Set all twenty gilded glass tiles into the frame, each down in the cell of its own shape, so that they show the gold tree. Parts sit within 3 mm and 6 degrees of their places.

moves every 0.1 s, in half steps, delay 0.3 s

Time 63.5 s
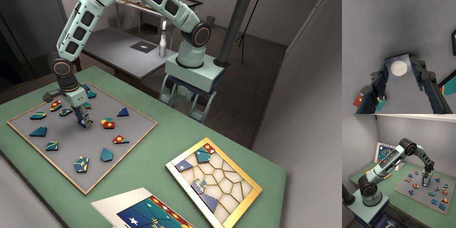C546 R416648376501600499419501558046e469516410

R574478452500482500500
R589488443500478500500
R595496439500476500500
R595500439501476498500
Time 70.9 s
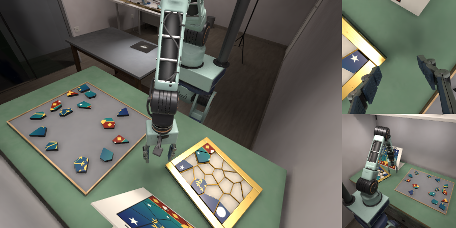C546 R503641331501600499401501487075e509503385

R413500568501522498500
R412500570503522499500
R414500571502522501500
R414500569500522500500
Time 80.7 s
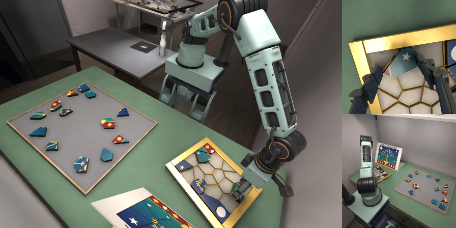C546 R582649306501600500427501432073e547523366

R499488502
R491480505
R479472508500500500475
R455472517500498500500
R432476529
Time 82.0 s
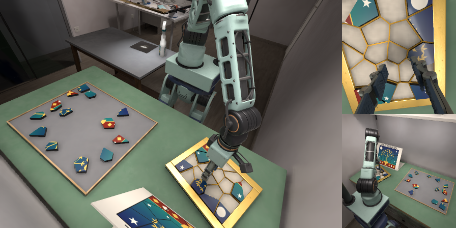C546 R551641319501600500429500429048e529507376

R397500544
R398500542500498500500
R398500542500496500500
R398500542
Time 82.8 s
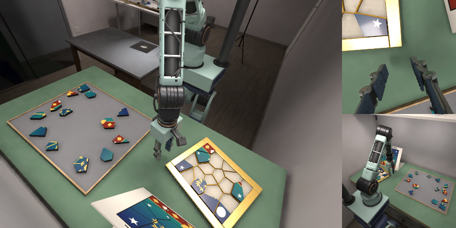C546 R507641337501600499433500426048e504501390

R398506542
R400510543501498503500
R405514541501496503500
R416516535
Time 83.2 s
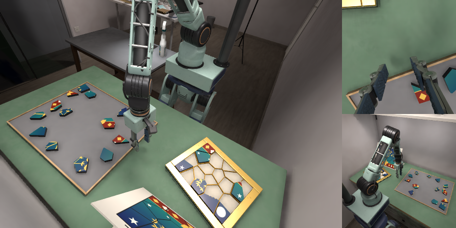C546 R485641346502600499435501424048e492501399

R436514526e462518527
R462508516e474512519
R482504507e490504507
R495502502500498500500
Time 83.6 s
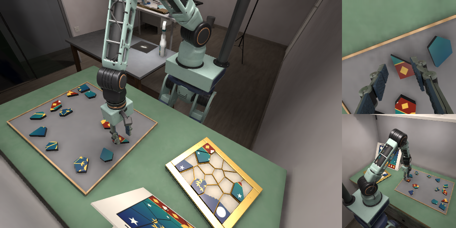C546 R466644354501600500437500423048e482505405

hold
hold
R501508498
R502516496
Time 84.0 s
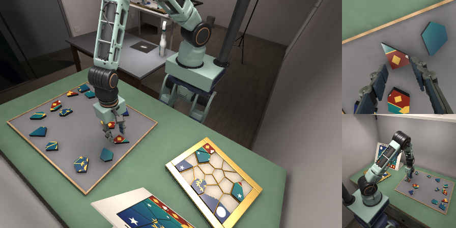C546 R459645356501600499437500422048e478507408

R499518497
R498514499
R500510500
R500506500
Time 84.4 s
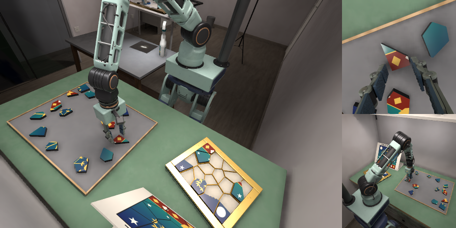C546 R459647356501600500437500422048e477508407

hold
R500500500500502500487
R500500500
hold
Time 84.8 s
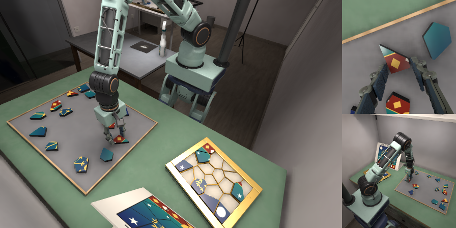C546 R459649356501600500437500422048e477509406

hold
hold
R500492500
R500484500
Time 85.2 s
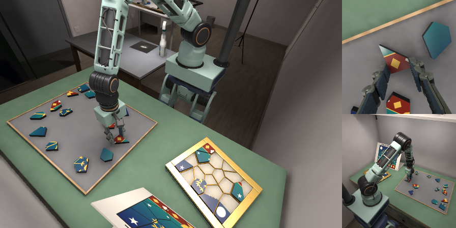C546 R459649356501600500437500423041e477510406

R505472498500502500500
R515464496500506500500
R538462489500514500500
R564466478500524500500
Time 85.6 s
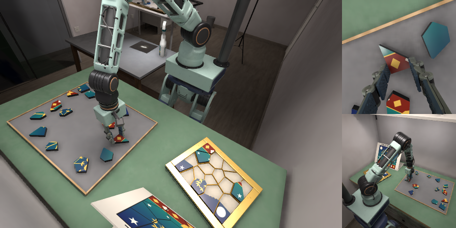C546 R459648356501600500437500423040e477508407

R584478470500534500500
R599490465501540498500
R601496464501540498500
R604498463501540498500
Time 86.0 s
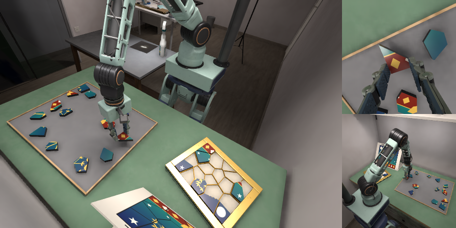C546 R466640354501600499429500430040e484502406

R604500463500542500500
R601500464500542500500
R603500465501540498500
R603498465501540498500
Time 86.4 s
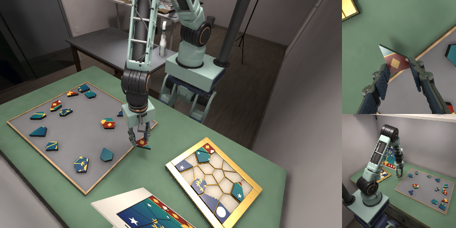C546 R488639346501600500411501454040e497498398

R604500463500542500500
R604500463498542499500
R606500464498542499500
R603498465500542500500
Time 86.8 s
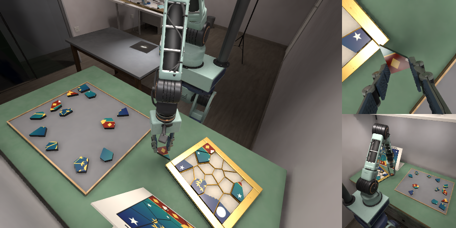C546 R511639339501600501401501484040e512497389

R603498465500542500500
R606500464498542499500
R606500464498542499500
R603500465498542499500
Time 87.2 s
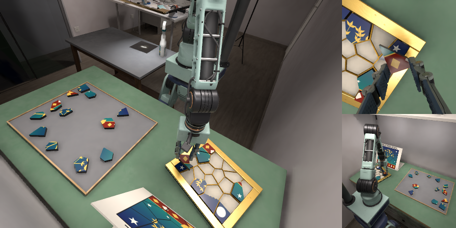C546 R530639332501600500401501512040e528499384

R603500465498540499500
R603500465498540499500
R603506465500542500500
R601512464500542500500
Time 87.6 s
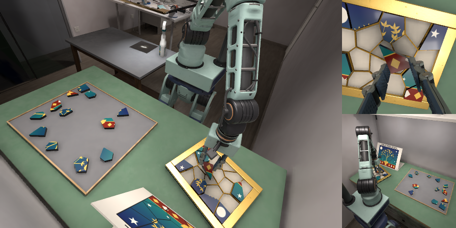C546 R553639325501600500410501543040e544502380

R596514466498538499500
R585514472498534499500
R564512480499526497500
R539508487498514499500
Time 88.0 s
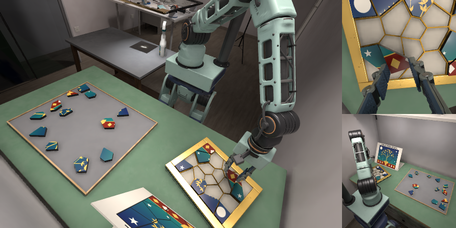C546 R579640316501600501430500572040e560510377

R516504494498506499500
hold
hold
R500498500
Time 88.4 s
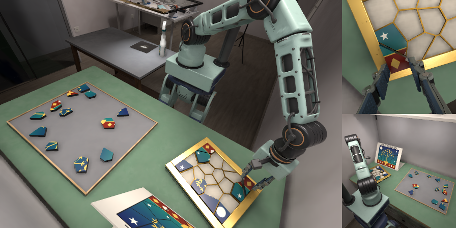C546 R593643311501600501446500584040e569517375

R500500500500502500500
R501504498
R501508498500502500500
R500510500
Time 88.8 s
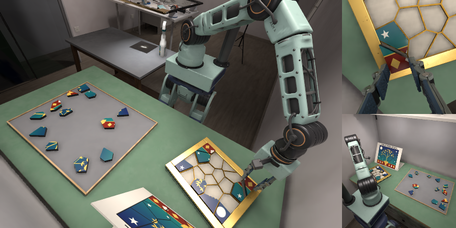C546 R593643311501600500446501584040e569517375

R500510500
R500510500
R500510500
R500508500
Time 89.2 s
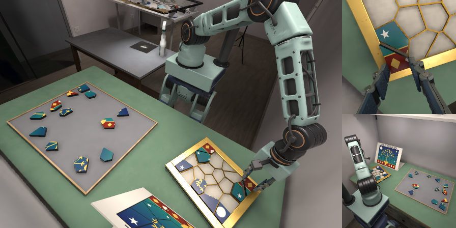C546 R593645311501600500447501585040e570518375

R500508500
R500508500
R500508500
hold
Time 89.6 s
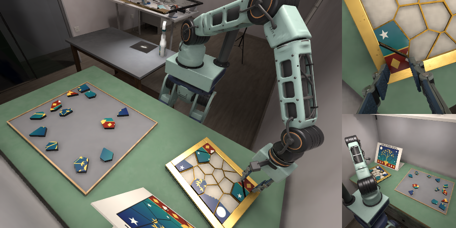C546 R593647311501600500447500585040e570520374

hold
R500502500500500500514
R500502500500500500506
hold
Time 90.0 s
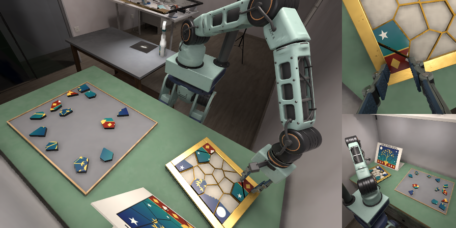C546 R593648311501600500447500585040e570521373

hold
hold
R499496502
R497490501
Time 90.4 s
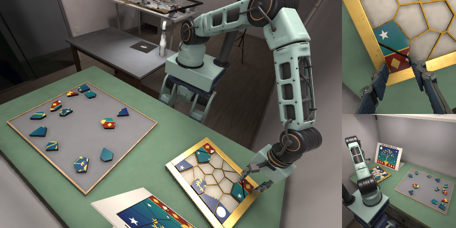C546 R594648311501600500447501585046e570521373

R491480500
R477474503500502500509
R451474511500504500500
R426478517501506503500
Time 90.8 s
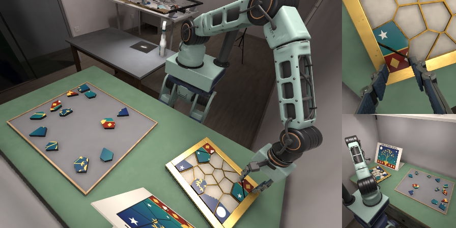C546 R593647311501600500447500585047e570520374

R405486521501506503500
R395494525502506501500
R389498527502508501500
R390500525501508503500
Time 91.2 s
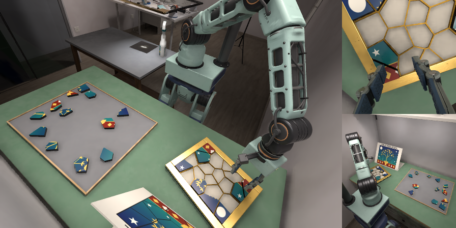C546 R581642314500600500450500587056e565513376

R392500526501508503500
R390500525501508503500
R390500525499508502500
R392500526501508503500
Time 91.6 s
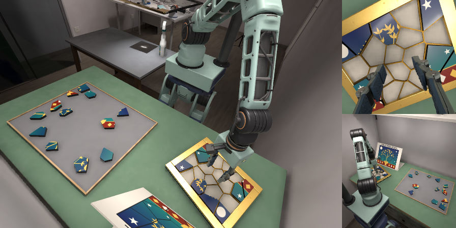C546 R557641319499600500455500589056e554506378

R392500526501508503500
R390500525501506503500
R390500525499506502500
R390500525498508504500
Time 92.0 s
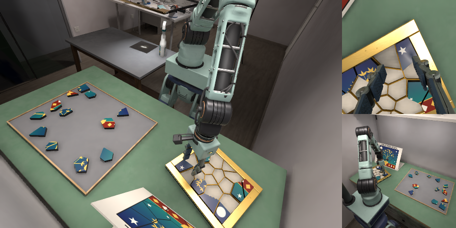C546 R533641325498600500461499592056e542503379

R389500527500508504500
R390500525501508503500
R390500525499508502500
R390500525499508502500
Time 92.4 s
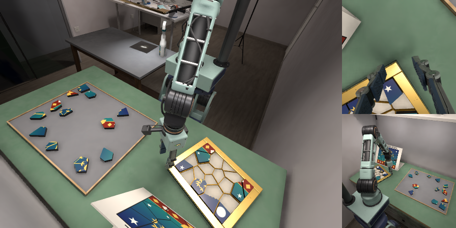C546 R509641330497600499466499594056e530501381

R392500526499508502500
R392500526500508504500
R390500525500508504500
R395500525499506502500
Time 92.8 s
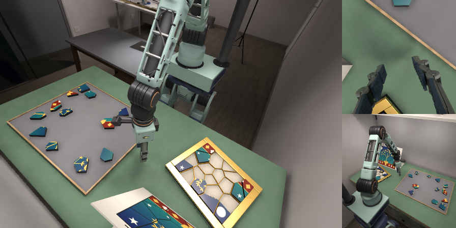C546 R485641336496600499471499596056e517502383

R392500526499508502500
R392500526499508502500
R392498526498508504500
R390500525498508504500
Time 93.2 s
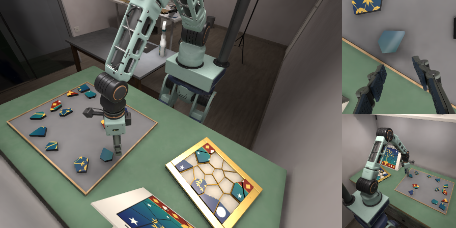C546 R461641341494600499477499597056e505505385

R390500525501508503500
R392500526501506503500
R392500526498506504500
R389500527498508504500
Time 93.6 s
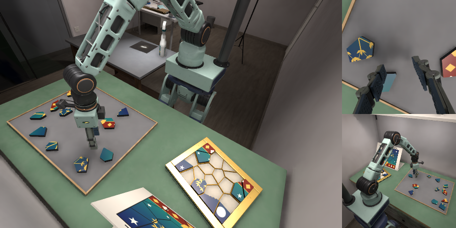C546 R437641347493600499483500598056e493510388

R392500526498508504500
R392500526498508504500
R390504525498508504500
R391510524498506504500
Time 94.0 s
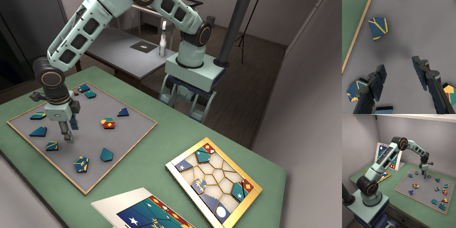C546 R416641352492600499487499599056e481519391

R401516521498506504500
R408516520498506504500
R432512515499506502500
R457508507
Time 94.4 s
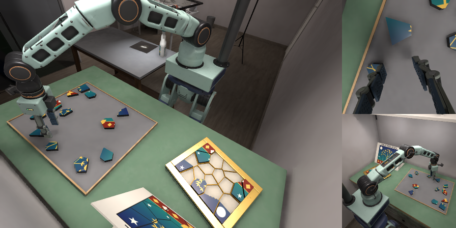C546 R390643358490600499493500600056e469534395

R479504502
hold
hold
R499498497499500502500
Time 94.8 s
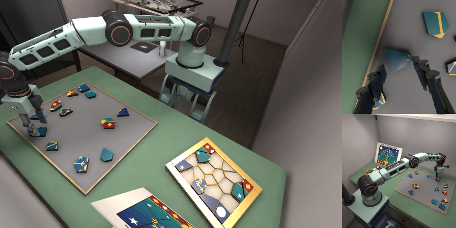C546 R377645361490599499497500600056e460553399

hold
hold
R497510501
R496520500
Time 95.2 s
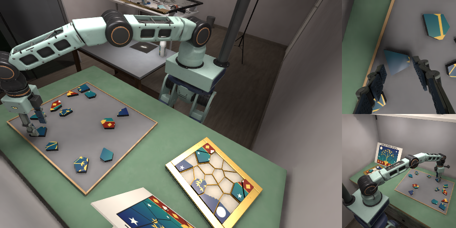C546 R376645361489599499497501600056e460553400

R496524500
R498518499
R500512500
R498506499
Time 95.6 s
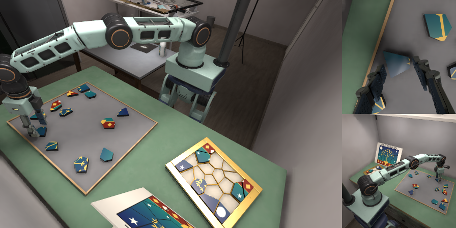C546 R376648361489599499497501600056e460556400

hold
R500502500500500500487
hold
hold
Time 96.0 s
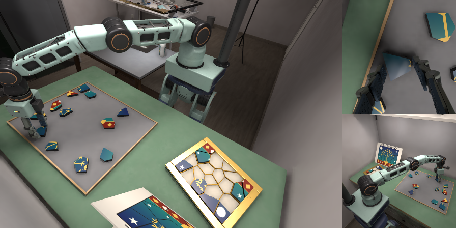C546 R376650361489599499497501600056e459559400

hold
hold
hold
R500498500
R500492500
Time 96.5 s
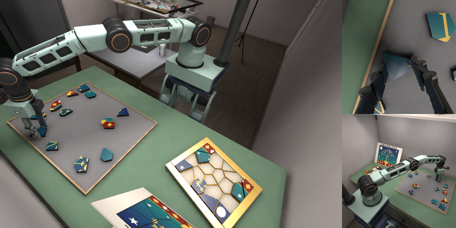C546 R376650361489599499497501600048e459559400

R500484500
R505470498500496500500
R514460498500490500500
R536458494500476500500
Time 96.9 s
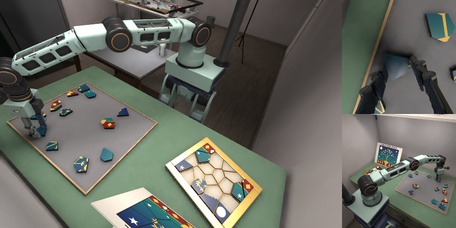C546 R376650361489599499497501600047e459559400

R559464491500462500500
R579476489500448500500
R596488486501438498500
R605496486501434498500
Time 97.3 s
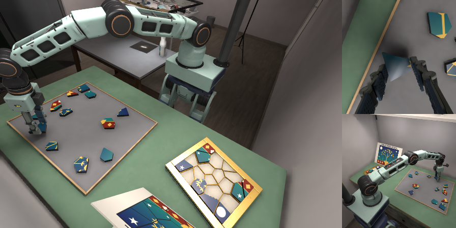C546 R381642360489599497484501599047e462545399

R603500485501434498500
R601502484502434496500
R601502484502434496500
R600500483501434498500
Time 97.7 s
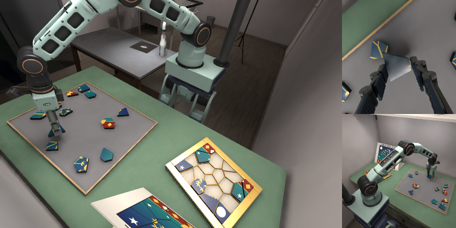C546 R402639356490599492441501581047e470523401

R601500484501434498500
R601500484501434498500
R601502484501434498500
R601502484501434498500
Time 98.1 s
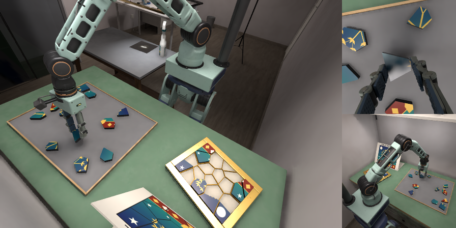C546 R424639353495599488409500542047e476512404

R602500482499434497500
R600500483499434497500
R599500485501436498500
R602500482501434498500e509492500
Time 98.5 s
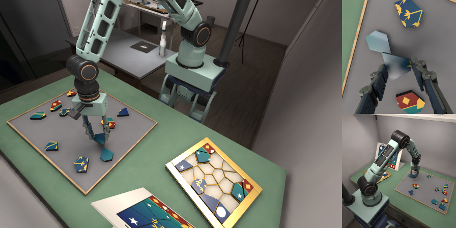C546 R446639349501599487400500493047e480506407

R600500481500434500500e509496495
R600500483500436500500
R600500483501436498500
R601500484501434498500
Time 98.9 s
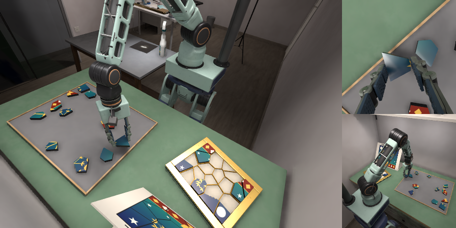C546 R466639346507599489413500451047e482503407

R603500485501434498500
R600500483500436500500
R602500482500434500500
R600502483501436498500
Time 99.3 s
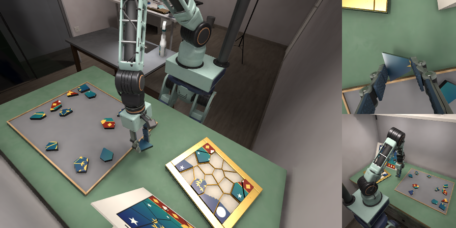C546 R488639343511599494448500415047e486503403

R598502482499436497500
R600506483499434497500
R600510483500436500500
R597516484500438500500
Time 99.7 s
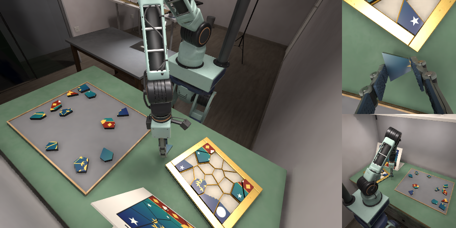C546 R513639339513599500501500400047e490504397

R583516485498446499500
R561512490498460499500
R537508495498476499500
R517504497
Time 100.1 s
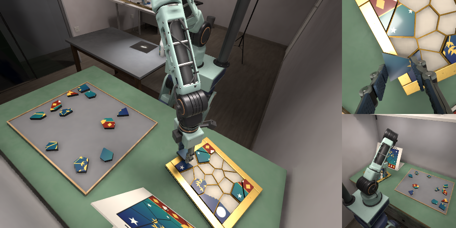C546 R531641336512599506542500409047e496509387

R505502498501498498500
R500500500
hold
hold
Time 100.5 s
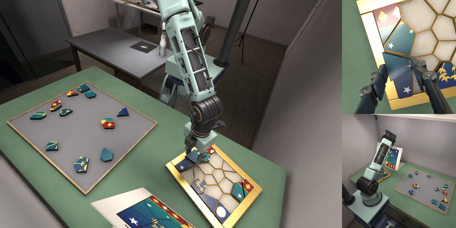C546 R541643334511599507560499420047e500512382

R499502497500498500500
R501506494
R500508496
R499510497499500502500
R500510500
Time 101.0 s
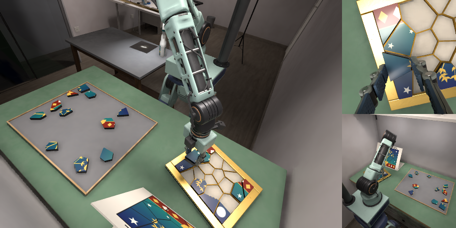C546 R541644334511599507560499420047e499513381

R500510500
R500510500
R500510500
R500506500
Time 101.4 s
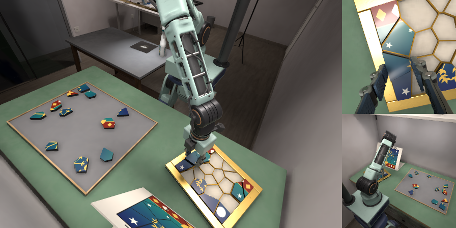C546 R541646334511599508561499421047e500514380

R500500500
hold
hold
hold
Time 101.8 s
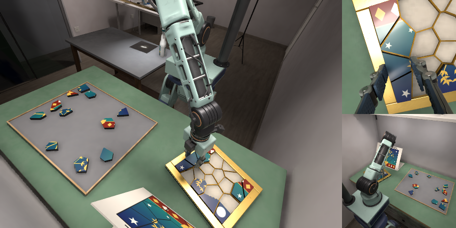C546 R541647334510599508561500421047e500515379

hold
hold
R500500500500500500514
R500500500500500500506
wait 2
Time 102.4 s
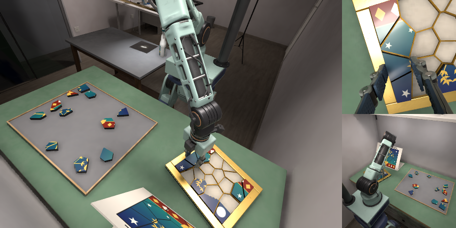C546 R541647334511599507561499421047e500515379

hold
R500496500
R497490501
R489480504500506500500
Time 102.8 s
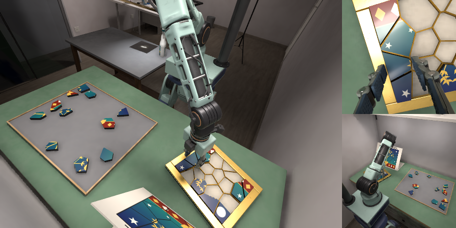C546 R541647334511599507561499421054e500515379

R478476510501516498494
R455476517501530498500
R431480526501544498500
R414488531501556498500
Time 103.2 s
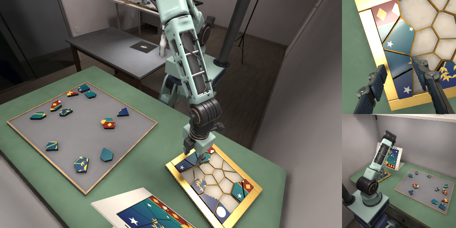C546 R539644334511599507558499419053e499513381

R405496536503562497500
R401500539503564497500
R402500537503562499500
R400500538503564499500
